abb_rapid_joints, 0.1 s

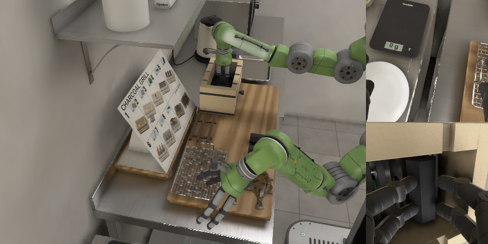R joints 4 28 54 28 23 -133 127, 631 -343 1053, 0 -43 -90, 0 -90 43, 21, tips 18 -18 146, 18 19 147, -18 18 146, -18 -19 147. L joints 31 6 33 99 55 -123 120, 568 429 1087, 63 14 -77, 21 -98 0, 126, tips 18 74 147, 18 -74 147, -18 -74 147, -18 74 147. Torso joints 768. Base. Camera 459 1047 1866, 20 -75 -62, -97 -24 -2
T_ROB_R: MoveAbsJ [3.9,27.6,53.7,27.6,22.6,-133.3,127.4], vmax, fine, tool0;
T_ROB_R: g_MoveTo 21.3;
T_ROB_R: Set_thumb [18.3,-18.5,146.3];
T_ROB_R: Set_index [18.4,18.9,146.7];
T_ROB_R: Set_middle [-18.4,17.8,145.9];
T_ROB_R: Set_ring [-18.4,-19.1,146.7];
T_ROB_L: MoveAbsJ [31.1,5.6,33.3,99.0,54.8,-122.8,119.8], vmax, fine, tool0;
T_ROB_L: g_MoveTo 126.1;
T_ROB_L: Set_thumb [18.4,74.0,146.6];
T_ROB_L: Set_index [18.4,-74.1,146.5];
T_ROB_L: Set_middle [-18.4,-74.1,146.5];
T_ROB_L: Set_ring [-18.4,74.0,146.6];
Set_torso [768.4];
Set_base [0.0,0.0,0.0];

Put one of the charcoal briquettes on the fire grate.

T_ROB_R: MoveAbsJ [3.9,27.5,53.5,27.9,22.0,-133.0,127.1], vmax, fine, tool0;
T_ROB_R: g_MoveTo 22.4;
T_ROB_R: Set_thumb [18.3,-19.1,146.5];
T_ROB_R: Set_index [18.4,19.1,147.0];
T_ROB_R: Set_middle [-18.4,18.7,146.1];
T_ROB_R: Set_ring [-18.4,-19.1,147.1];
T_ROB_L: MoveAbsJ [31.1,5.6,33.3,99.0,54.7,-122.8,119.8], vmax, fine, tool0;
T_ROB_L: Set_ring [-18.4,74.1,146.5];
